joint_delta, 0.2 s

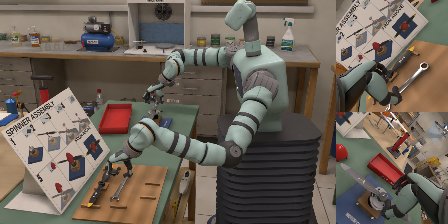R joints 87 44 -66 118 95 -126 141, 495 -71 104, 0 0 -100, 98 -18 0, 19, tips 13 18 90, 14 61 91, 6 37 62. L joints 37 51 11 79 83 -94 13, 588 466 47, 1 0 -100, -98 19 -1, 14, tips 14 -20 91, 14 -58 91, 5 -37 62. Torso joints 199. Base. Camera 416 1499 683, 1 -93 -36, -100 0 -1

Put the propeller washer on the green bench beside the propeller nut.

R486491493495477507498500t500500500i500500500m500500500 L500500500500500500500501t500500500i500500500m500500500 B500500500
